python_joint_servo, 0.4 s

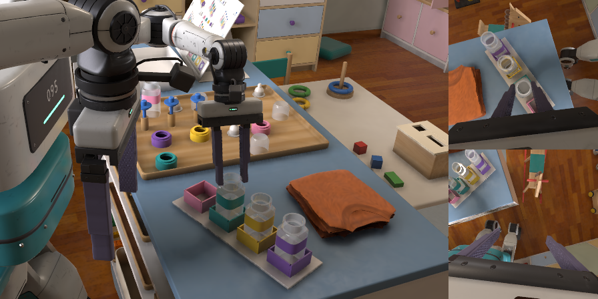R joints -12 134 45 123 -40 85 -127, 301 -219 323, 0 0 -100, 0 -100 0, 128. L joints 79 56 -76 113 -90 80 -15, 445 177 125, 9 -28 -96, -95 -33 0, 43. Torso joints 297. Base. Camera 452 -757 760, -2 85 -52, 100 6 5
right.servo_j([-0.211, 2.347, 0.781, 2.139, -0.701, 1.489, -2.211])
right.gripper.move(0.128)
left.servo_j([1.380, 0.970, -1.333, 1.970, -1.562, 1.396, -0.258])
left.gripper.move(0.043)
torso.move(0.297)
base.move(0.000, 0.000, 0.000)

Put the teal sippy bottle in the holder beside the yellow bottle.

left.servo_j([1.369, 0.972, -1.338, 1.972, -1.574, 1.384, -0.257])
left.gripper.move(0.058)
